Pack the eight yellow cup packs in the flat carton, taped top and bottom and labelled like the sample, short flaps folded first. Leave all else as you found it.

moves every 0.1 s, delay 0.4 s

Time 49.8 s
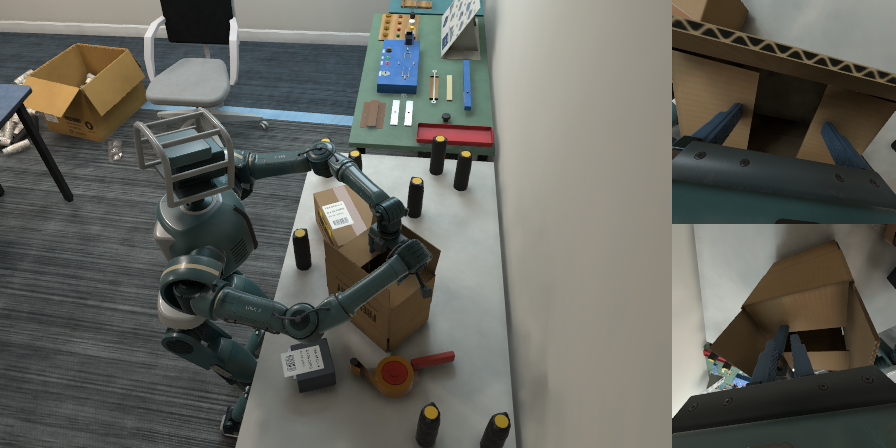C548 R538799477505588547418530452020e472778424 L527820501499600501567501426110e483769561

R457490489508528499500e460499461
R456500491507525499500e459500465
R458509493506522499500
R470525495504515500500
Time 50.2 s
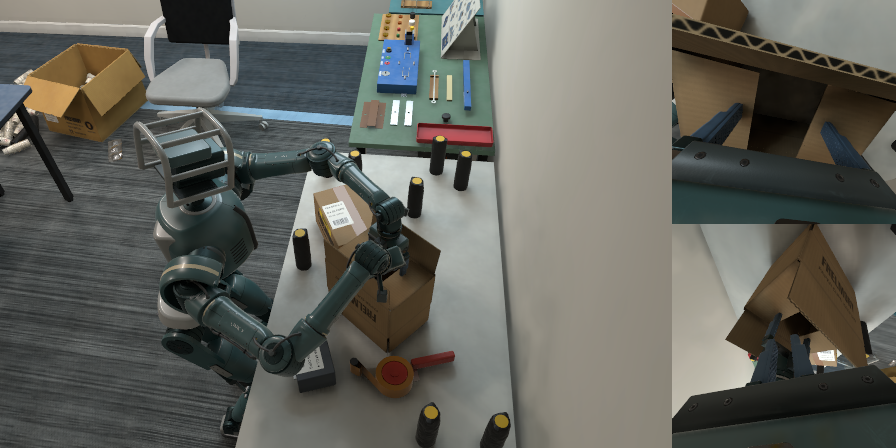C548 R524788471528583549407536492020e460779403 L527820501499600501567501426110e483769561

R485539497
R496533499
R499515500500500500500
R500503500
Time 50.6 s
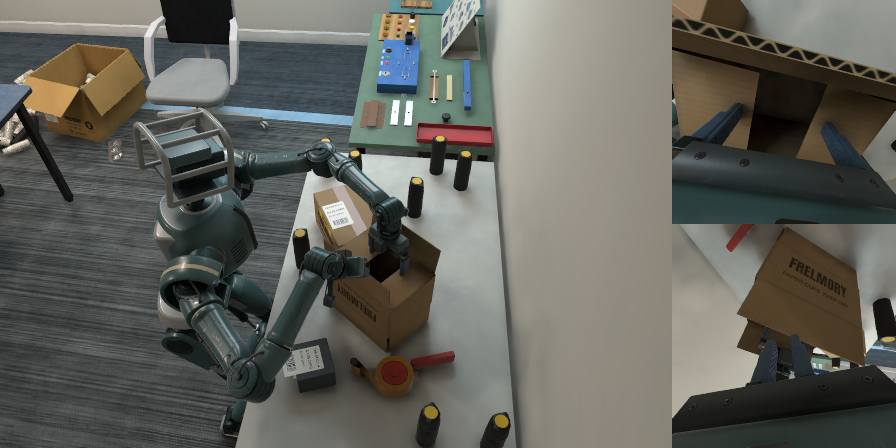C548 R506789468546577544411537527020e444779389 L527820501499600501567501426110e483769561

hold
hold
hold
R501500500
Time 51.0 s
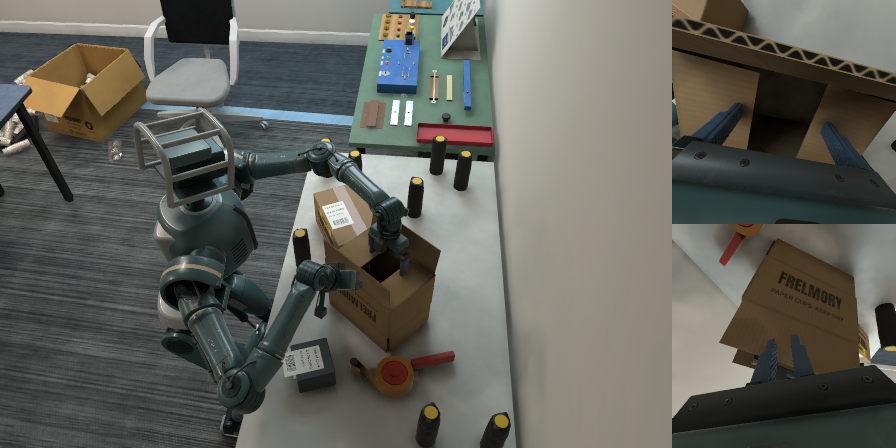C548 R503799467547577543412537530020e438783385 L527820501499600501567501426110e483769561

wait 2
R508498507
R514496515
R518497520
R519499519
R519503517
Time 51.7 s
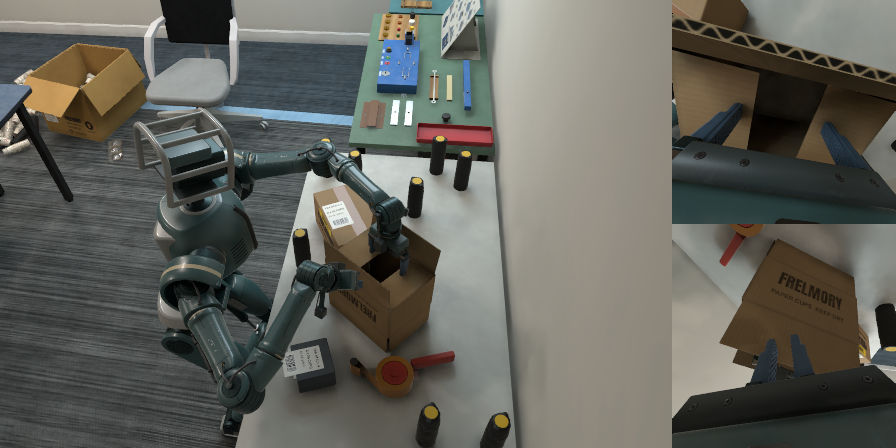C548 R504800467547577543412537530020e438783385 L527820501499600501567501426110e483769561

R518507517
R517512516
R517516515
R515520514
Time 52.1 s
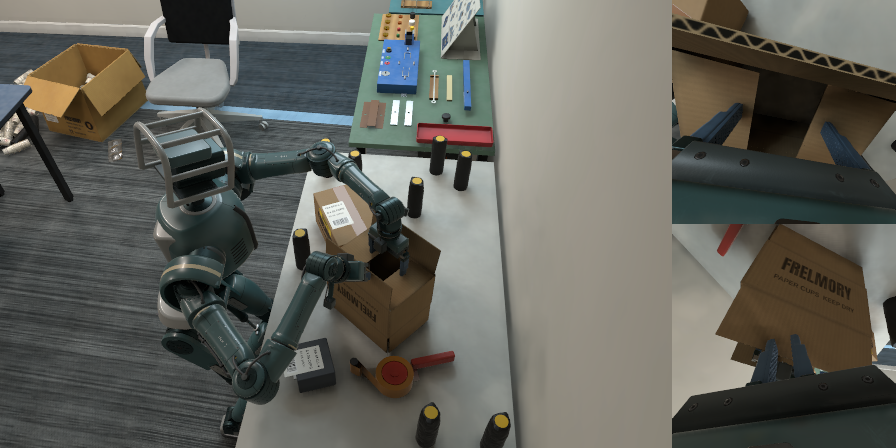C548 R510799474547577543412536530020e447783391 L527820502499600501567501426110e483769561

R514523513 L498500499499500501460
R512526511 L497480502
R510527509 L497459506
R507528505e504508505 L497445508498497501500
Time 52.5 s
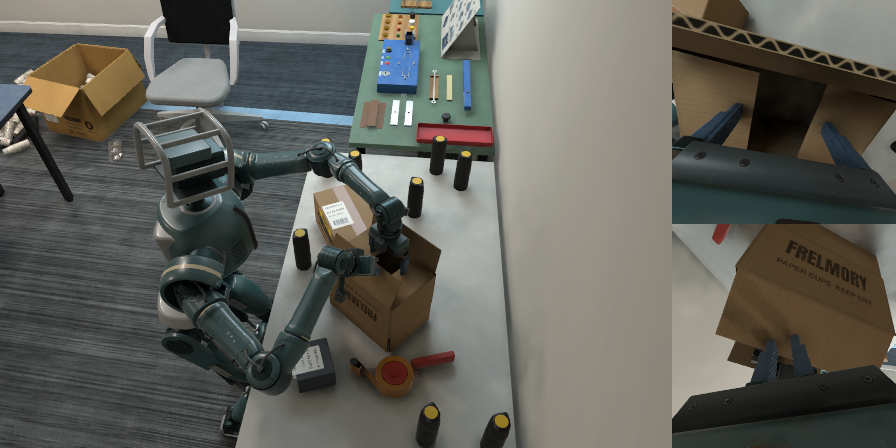C548 R517802480547577543412537530020e453784396 L527820502500600502568501426110e483769561

R504528503e501509502 L497445511496492502500
R501520501e500507501 L497450515490481504500
Re499503499 L499457519484471507500
R500508499 L503472526481465509500
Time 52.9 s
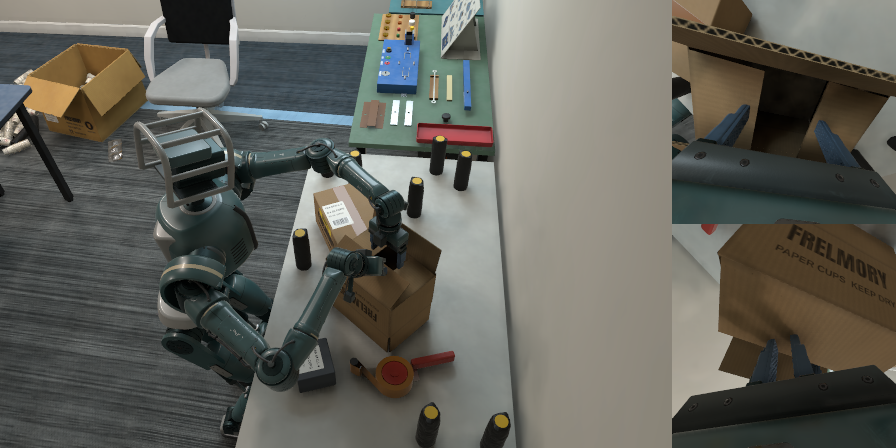C548 R522809485548576544412538530019e457788400 L526812503499600501568501426087e482765562

L507485531480464509500
L510495535479463509500
L511499534480465509500
L507502522487478506500
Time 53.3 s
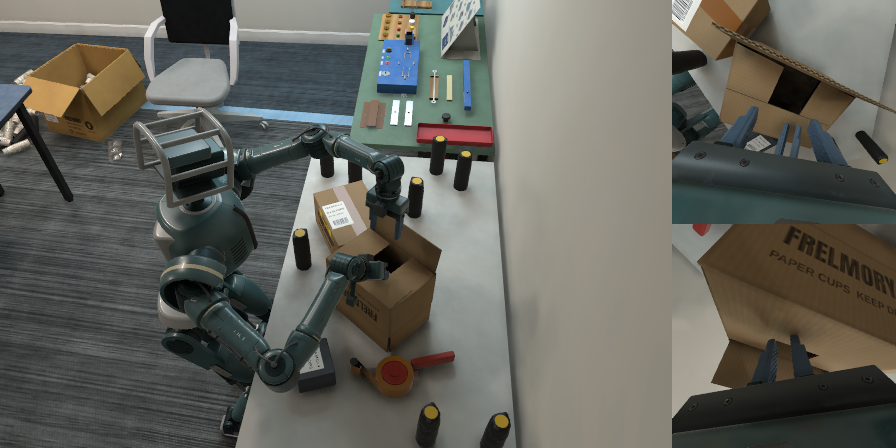C548 R523815486548576544412538530019e457790400 L525791508496599487584496445070e479757570

hold
L501501499500499501500
hold
hold
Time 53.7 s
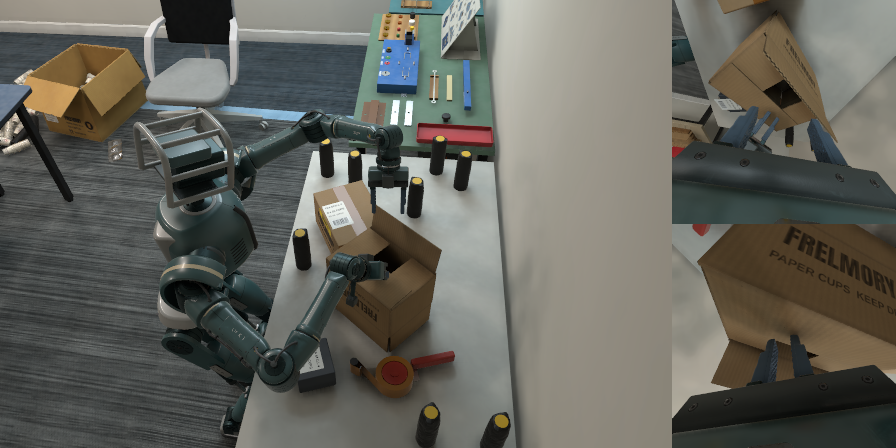C548 R523815486548576544412537530019e457789400 L528787522499590457600499496070e476762594

hold
hold
L501501499
hold
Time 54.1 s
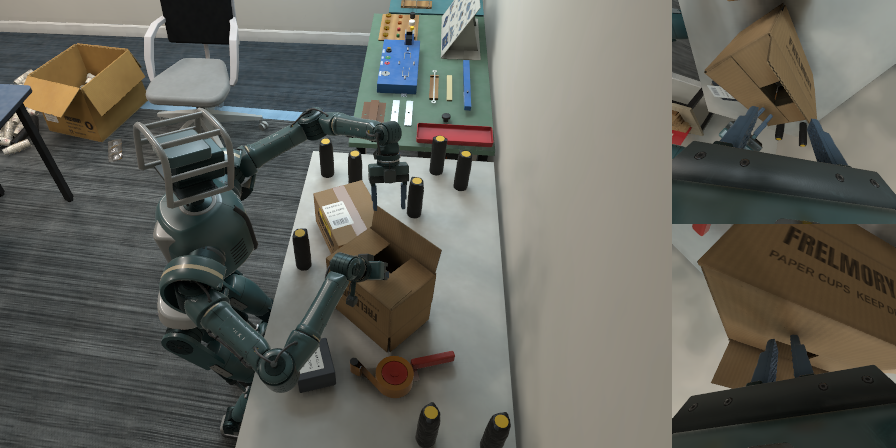C548 R523815486548576544412537530019e457789400 L529787524500588453600501503070e475763597

L501502499
hold
hold
hold
L503520501
